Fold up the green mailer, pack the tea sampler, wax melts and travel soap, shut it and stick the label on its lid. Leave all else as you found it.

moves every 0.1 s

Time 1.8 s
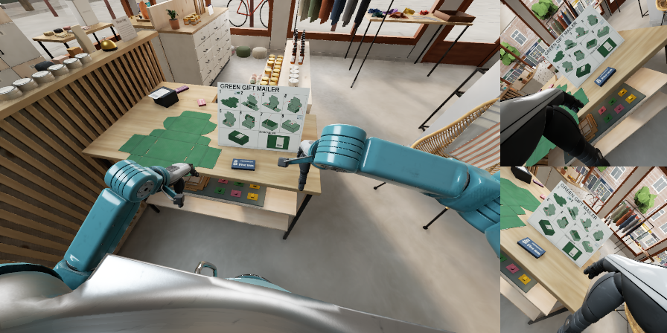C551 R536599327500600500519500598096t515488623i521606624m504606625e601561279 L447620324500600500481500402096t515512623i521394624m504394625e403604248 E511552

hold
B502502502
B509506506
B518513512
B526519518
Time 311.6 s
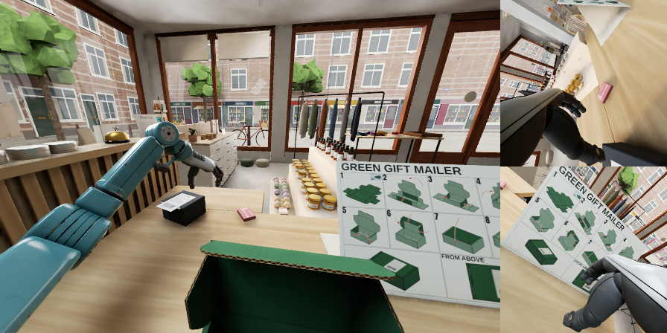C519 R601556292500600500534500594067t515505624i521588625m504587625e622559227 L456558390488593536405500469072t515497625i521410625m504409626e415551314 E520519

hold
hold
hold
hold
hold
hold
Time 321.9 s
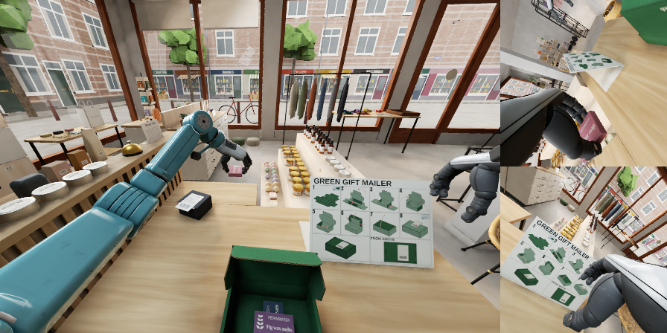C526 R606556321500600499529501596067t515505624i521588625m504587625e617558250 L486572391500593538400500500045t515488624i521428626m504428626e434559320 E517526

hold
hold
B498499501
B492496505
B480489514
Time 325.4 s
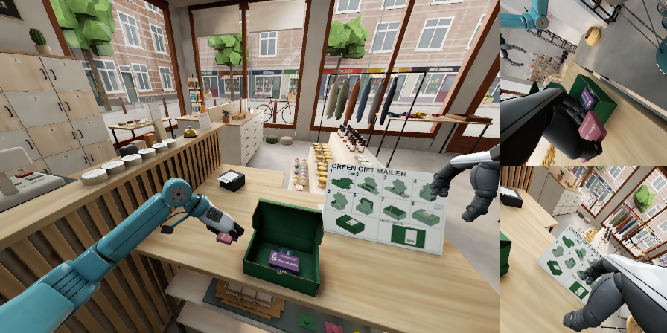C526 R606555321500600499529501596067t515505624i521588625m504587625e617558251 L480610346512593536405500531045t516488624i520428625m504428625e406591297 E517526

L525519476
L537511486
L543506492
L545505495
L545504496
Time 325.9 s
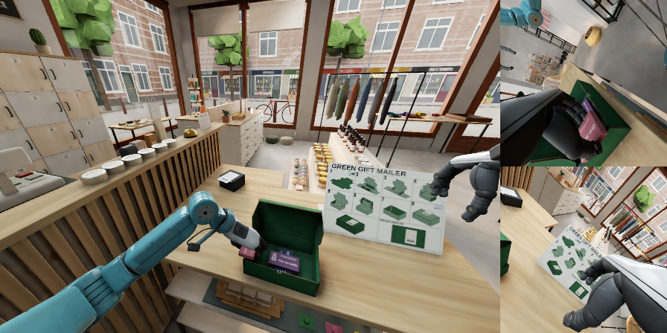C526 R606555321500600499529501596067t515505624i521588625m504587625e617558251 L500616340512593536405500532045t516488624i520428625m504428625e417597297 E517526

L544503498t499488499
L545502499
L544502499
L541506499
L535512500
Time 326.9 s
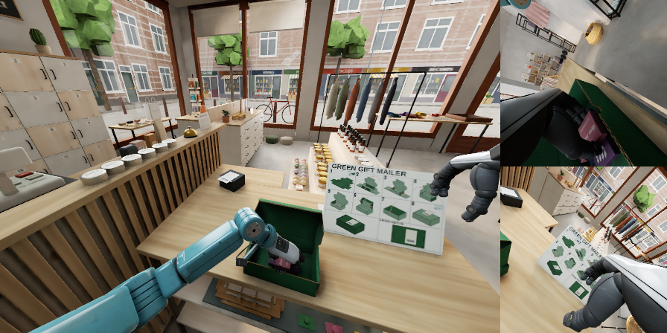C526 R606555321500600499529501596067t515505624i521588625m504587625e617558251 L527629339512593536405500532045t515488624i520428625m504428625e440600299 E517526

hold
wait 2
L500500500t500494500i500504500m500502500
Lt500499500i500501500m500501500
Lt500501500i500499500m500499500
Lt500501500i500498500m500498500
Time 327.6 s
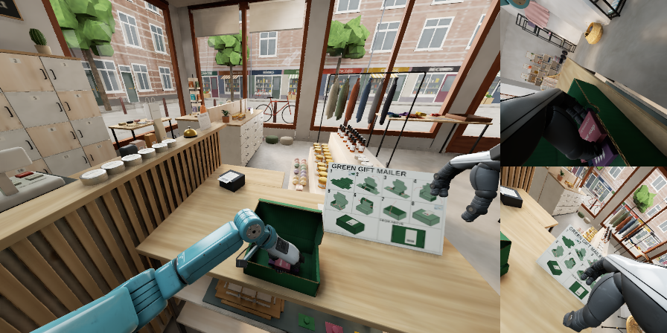C526 R606555321500600499529501596067t515505624i521588625m504587625e617558251 L527630339512593536405500532048t515490625i520427626m504427626e439601298 E517526

Lt500502500i500498500m500497500
Lt500503500i500497500m500497500
Lt500506500i500490500m500490500
Lt500503500i500490500
Lt500499500
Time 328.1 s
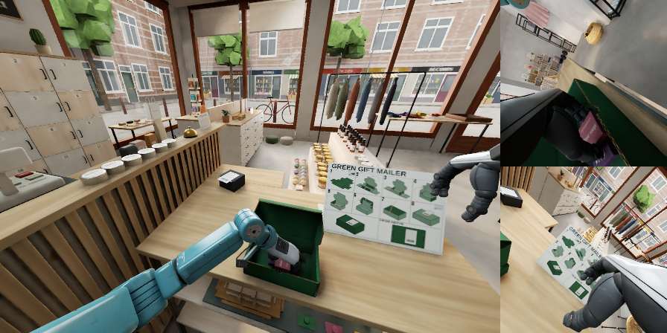C526 R606555321500600499529501596067t515505624i521588625m504587625e617558251 L527630339512593536405500532062t515495625i521418626m504418626e439601298 E517526

hold
Lt500497500
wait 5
L500500501
hold
hold
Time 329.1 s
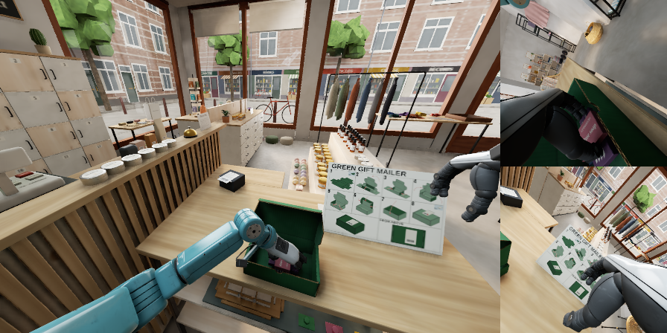C526 R606555321500600499529501596067t515505624i521588625m504587625e617558251 L527630339512593536405500532061t515491625i521415626m504416626e440601298 E517526

hold
Rt500507500i500495500m500494500 L499481500
Rt500512500i500489500m500489500 L496464500
Rt500506500i500493500m500493500 L481464500
Rt501509500i500495500 L465477500
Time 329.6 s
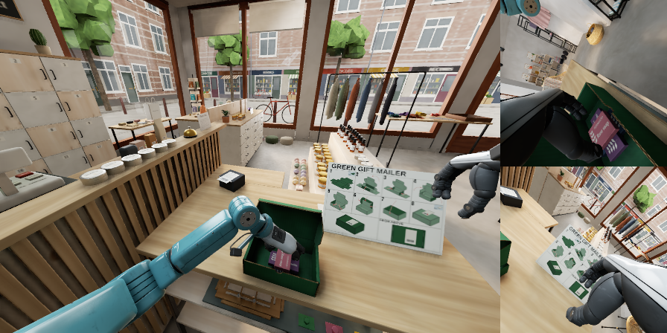C526 R605555321500600499529501596050t515514624i521579626m504579626e617558251 L521618339512593536405500532061t515491625i521415626m504416626e437598301 E517526

Rt501500500i500498500m500498500 L454487501e464500495
Rt500503500i500496500m500497500 L450492501
Rt500510499i500492499m500495499 L448494503
Rt500501500i500498500m500498500 L447494505
Rt500507499i500495499m500497499 L446493508
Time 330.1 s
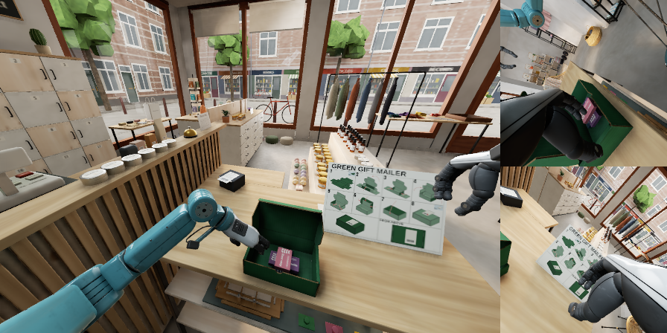C526 R606555321500600499529501596039t515521624i521574625m504575625e617558251 L495614341512593536405500532061t515491625i521415626m504416626e416596298 E517526

Rt500496500i500503500m500501500 L447492511499498499500
Ri500502500 L453490517500493496500
L462489523500489493500
L475489526500486492500
L485489526500484491500
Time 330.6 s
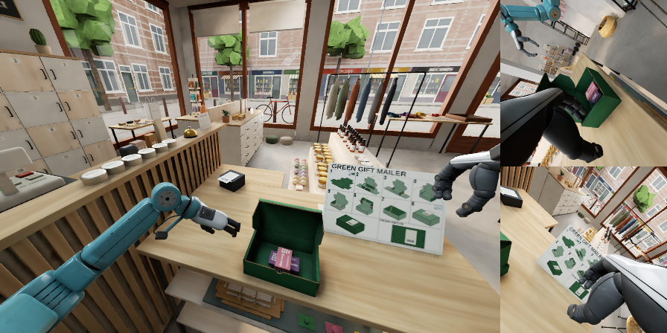C526 R606555321500600499529501596043t515518624i521575625m504576625e617558251 L475608352516591538402510515061t515491625i521415626m504416626e401592292 E517526

L491490526501483490500e500506494
L492490525501483490500e503507495
L493491524501483490500
R497501501 L494490524501484490500
R480503505498500501500e497491507 L495491524501484490500
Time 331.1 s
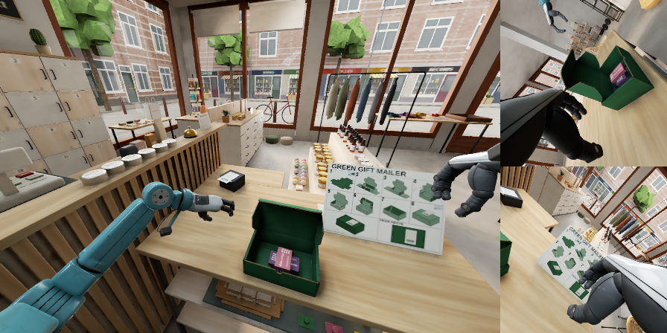C526 R604556322500600499530501596043t515518624i521575625m504576625e617558251 L472603365520588544405528486061t515491625i521415626m504416626e402595290 E517526

R461505510495500501500e494483512 L496491524501484490500
R451506513494501502500e491478516 L496492523501483490500
R449507513494501502500e488478518 L497492522501483490500
R450507513495501502500e485476520 L498492521501484490500
R451507513495500502500e483475519 L499492521501484490500
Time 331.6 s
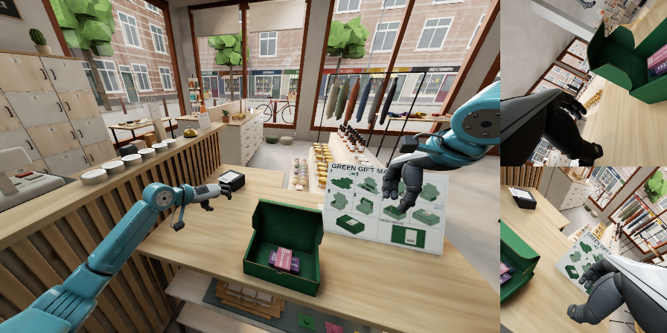C526 R579559328497599489530511595043t515518624i521575625m504576625e612547259 L470598377521583551420545460061t515491625i521415626m504416626e407598289 E517526

R451507513494500502500e479475520 L499492521501484490500
R450506512494500502500e474481523 L500492521501484489500
R450507513495501502500e470485524 L501493520501483490500
R451507514495501502500e467488523 L501494520501483490500
R453507517496500502500e463492523 L501493520501484490500
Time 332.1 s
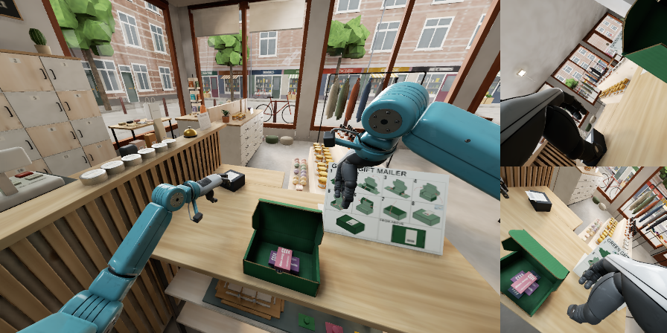C526 R555562334494598480531521593043t515518624i521575625m504576625e597537271 L470594387521579557442557442061t515491625i521415626m504416626e418604290 E517526

R455510521497500502500e461498522 L501494519500484490500
R458513527 L501493520500483490500
R461514531 L501493520501483490500
R462513532 L501493520501484490500
R464513529e451496511 L501493518501485491500e525497505
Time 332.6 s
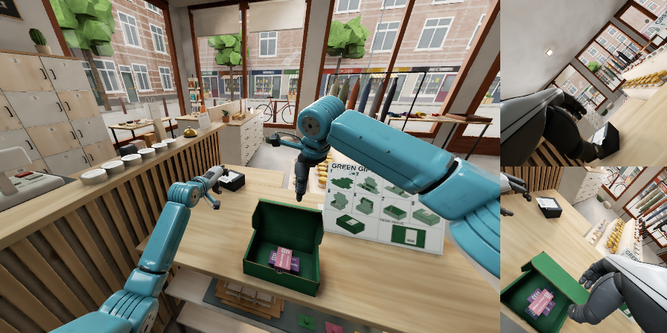C526 R531569350492597476531525592043t515518624i521575625m504576625e574536282 L471590399517575564476566429061t515491625i521415626m504416626e436606292 E517526

R477508519e469495505 L501496512501490495500e512496504
R492502508
R500500501501500500500
L501500499500500500500
hold
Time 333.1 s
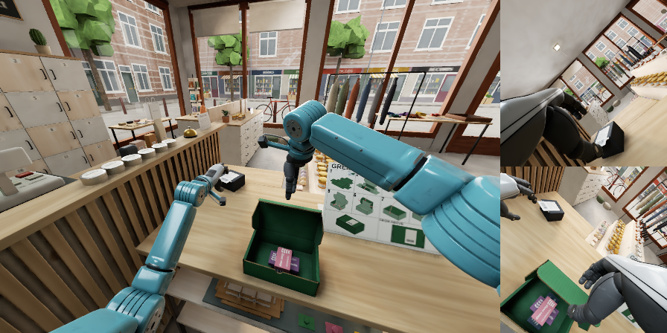C526 R528570353492597477531524592043t515518624i521575625m504576625e565535284 L471590401515574565483567428061t515491625i521415626m504416626e439606293 E517526

R501505503
R504514509
R505520513
R504522514e493507501
R502521509
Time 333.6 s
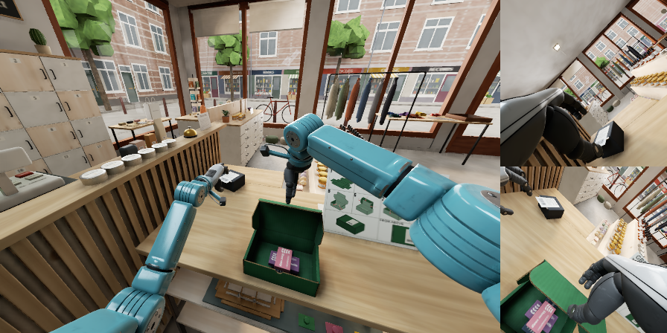C526 R529578357492597477531525592043t515518624i521575625m504576625e563538284 L471590401515574565483567428061t515491625i521415626m504416626e439606293 E517526

R501519502
R500517497502500500500
R499517495503500499500
R498517494504500498500t500501501
R497517493506500498500
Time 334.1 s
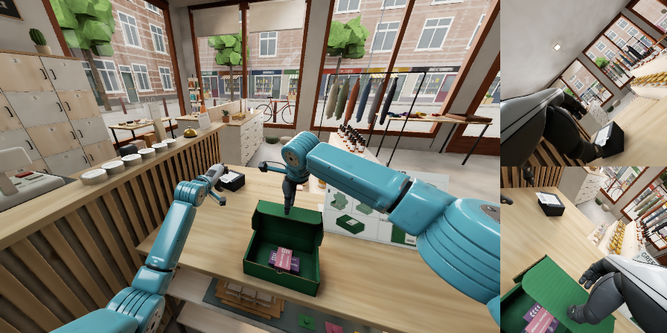C526 R529587356494598482531519593044t515517624i521575625m504576625e567543284 L471590401516574565483567428061t515491625i521415626m504416626e439606293 E517526

R498517492507500498500
R497516491508500498500t500502500
R496515488510500496500
R495513484514500495500
R495512481516500495500e519505494
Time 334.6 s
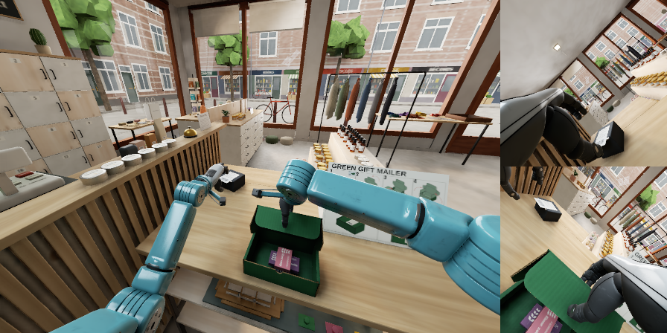C526 R527594352500600498531502595042t515518625i521575625m504576625e577548282 L471590401516574565483567428061t515491625i521415626m504416626e439606293 E517526

R495512480517500495500t500501500
R495513481517500494500
R494514482517501494500
R495515483517501494500
R495516483518500494500t500499500
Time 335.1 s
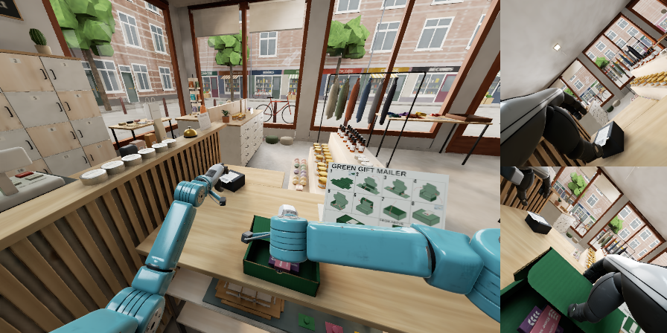C526 R524600342511594532530467589044t515519624i521577625m504577625e581553280 L471590401516574565483567428061t515491625i521415626m504416626e439606293 E517526

R495519483517500494500m500498500
R496518485517500494500m500498500e490514501
R496519487518500494500i500498500e486515502
R496520488518500494500t499501500m500498500e484518501
R497521489518501494500e484524499
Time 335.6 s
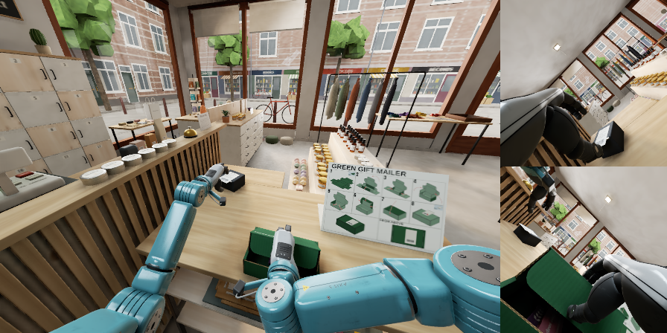C526 R522609336519578559525437574044t515517624i521576625m504576625e576561281 L471590401516574565483567428061t515491625i521415626m504416626e439606293 E517526

R498521491518501494500i500498500e485531496
R498522492518500494500e486536493
R498522494518500494500e487536490
R499517495514500495500t500502500m500498500e489528491
Re494515495
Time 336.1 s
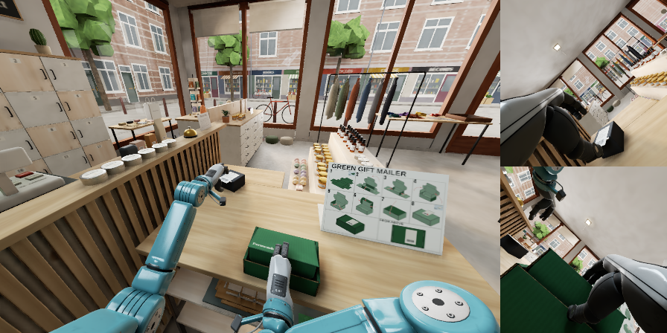C526 R521618332525557578518418554044t515517625i521576625m504576626e569577277 L471590401516574565483567428061t515491625i521415626m504416626e439606293 E517526

R500502500502501499500t500503500
hold
Ri499497500
R501500501499500500500
R500499500494500502500m499497499e507501498
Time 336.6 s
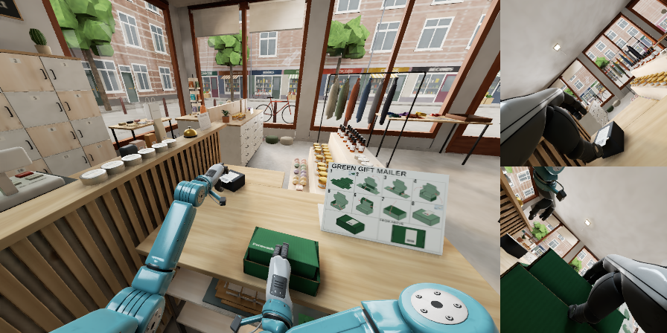C526 R521617332526558577518418555044t515517625i521576626m504576626e569578277 L471590401516574565483567428061t515491625i521415626m504416626e439606293 E517526

R499498498488500504500t500503500e513503495
R499498496484500505500e515505493
R499497495484500505500t501504499i500497499m500497499e513506493 L500500500
R498500495485500505500i501497499
R498504496487500504500t500500499m501498499
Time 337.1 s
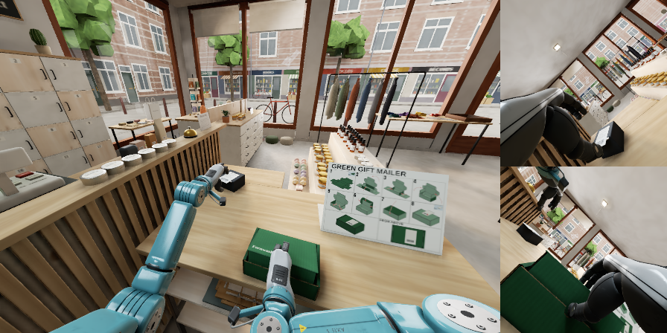C526 R520617330521577561524436573040t515520624i521575625m503575625e575580274 L471590401516574565483567428061t515491625i521415626m504416626e439606293 E517526

R498509496490500503500t500498501
R498511496492500503500t500498501
R499512496494500503500
R499512498495500502500i500499500m500499500
R499513498496500501500
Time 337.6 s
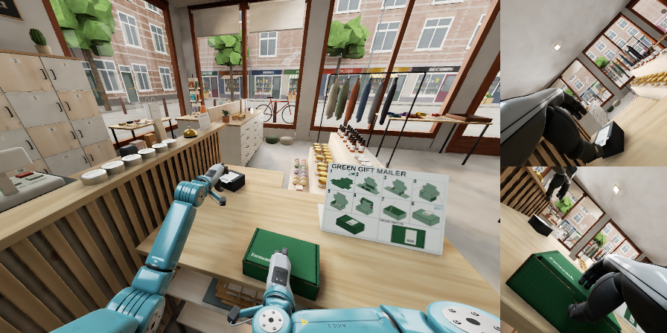C526 R519623328517585549527448581041t515518625i521574625m504575625e576582273 L471590401516574565483567428061t515491625i521415626m504416626e439606293 E517526

R500512499i500501501
R500507499499500500500m500498500
R500501500i500502500
R501489501m500498501e502492504
R501474501e504486507
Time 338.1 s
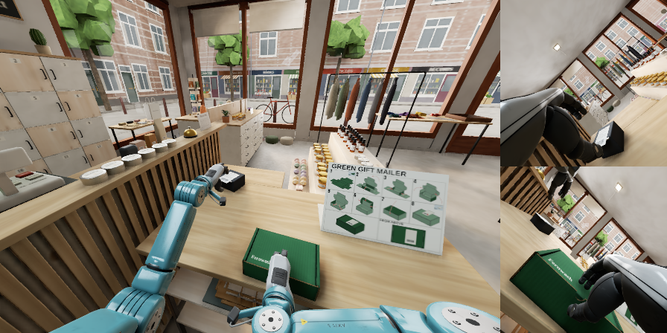C526 R519624327516587547527450582042t515518625i521575625m504575625e576582273 L471590401516574565483567428061t515491625i521415626m504416626e439606293 E517526

R500464501e504483508
R500466500m500501500e503485507
R500478500
hold
hold
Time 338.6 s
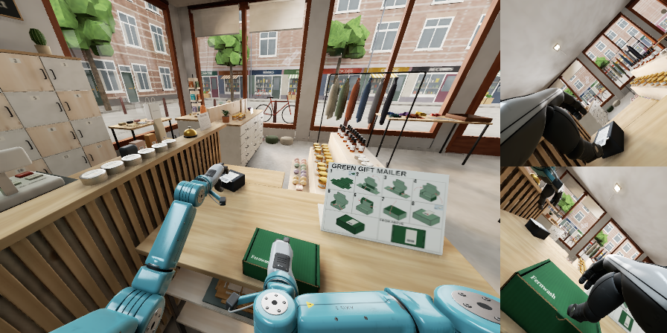C526 R519611327516587547528450582042t515518625i521576625m504575626e577576275 L471590401516574565483567428061t515491625i521415626m504416626e439606293 E517526

hold
R512498501496493500500t500506499i500495500m500494499 L494502497502500500500t500495500i501505500m500506500
R524496502492486499500 L489505493503500499500t500489500i501510500m500512500
R530495503491483498500t500506500m500495500 L487507491503500499500t500489500i500511500m500512500
R529495502491483498500i500495500m500496500e546475482 L487506491504500499500t500489500m500506500
